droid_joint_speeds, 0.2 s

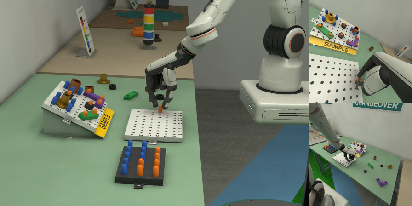R joints -31 7 133 -72 46 101, 504 132 54, 0 -1 -100, 83 -56 0, 4, tips 20 48 176, 23 84 178, 9 64 89, -14 61 79, -31 59 72. Torso joints 470. Camera 595 1799 591, -4 -95 -31, -100 3 3

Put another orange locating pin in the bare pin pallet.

[-0.23, -0.11, -0.26, 0.31, 0.40, -0.45, 0.96, 0.000, 0.000, 0.000, -0.002, 0.005, 0.000, 0.000, 0.001, 0.011, 0.001, -0.007, 0.013, -0.004, -0.003, 0.007, 0.000]
